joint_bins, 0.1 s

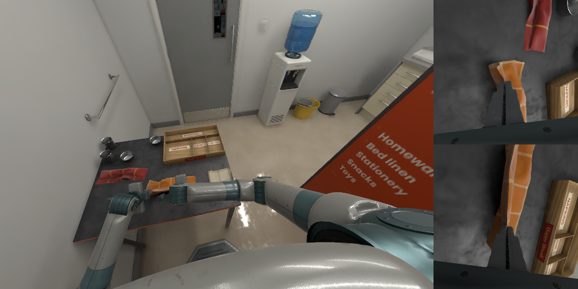R joints 33 6 -81 100 2 -94 -8, 498 83 872, 53 0 -85, 85 -1 53, 2. L joints -8 21 -11 120 9 -76 109, 500 281 870, 53 -1 -85, 85 0 53, 2. Torso joints 914. Base. Head -12 50. Camera 129 -14 1634, 62 -13 -77, -21 -98 0

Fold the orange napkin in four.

126 128 126 128 124 128 130 0 124 128 128 128 127 134 128 0 128 128 128 128 128 128
